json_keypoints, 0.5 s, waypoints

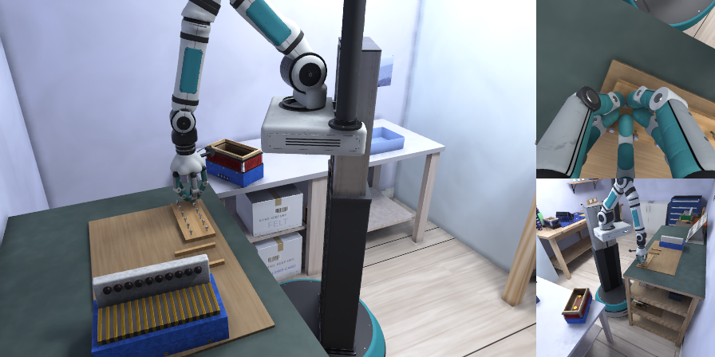R 403 134 898, 0 -1 -100, 2 100 -1, 16, tips 0 -16 147, 15 -5 146, 10 13 146, -9 12 146, -15 -5 146. Base. Camera 36 1231 1510, 10 -89 -44, -99 -10 -1
{"arm": {"points": [403.7, 135.1, 1017.8, 403.0, 116.7, 897.8, 403.6, 152.3, 897.7], "thumb": [0.0, -15.7, 146.7], "index": [15.0, -5.3, 146.3], "middle": [9.5, 13.2, 146.4], "ring": [-8.9, 12.5, 146.4], "little": [-14.7, -5.2, 146.4]}, "base": [0.0, 0.0, 0.000]}

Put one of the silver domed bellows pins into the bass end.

{"arm": {"points": [403.5, 135.4, 1010.6, 403.1, 117.5, 890.7, 403.6, 152.2, 890.6], "thumb": [0.0, -13.7, 146.7], "index": [13.7, -4.8, 146.4], "middle": [8.6, 11.8, 146.4], "ring": [-7.9, 11.2, 146.5], "little": [-13.4, -4.7, 146.4]}}
